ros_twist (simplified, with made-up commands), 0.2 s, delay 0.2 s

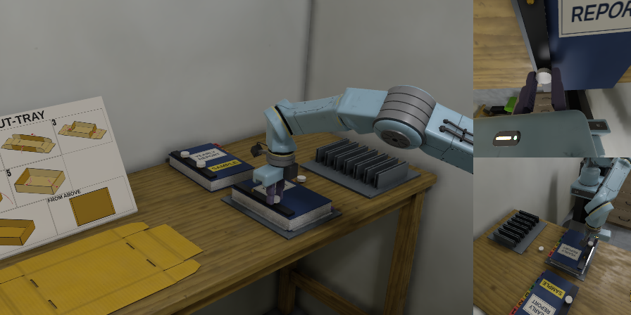R 698 207 868, 0 1 -100, 13 -99 -1, 23. Base. Camera -178 1120 1531, 68 -60 -41, -65 -76 3

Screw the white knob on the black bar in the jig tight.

twist: {linear: {x: 0.022, y: 0.009, z: 0.001}, angular: {x: 0.00, y: -0.01, z: 1.55}}
gripper: {position: 0.038}
cmd_vel: {linear: {x: 0.000, y: 0.000}, angular: {z: 0.00}}
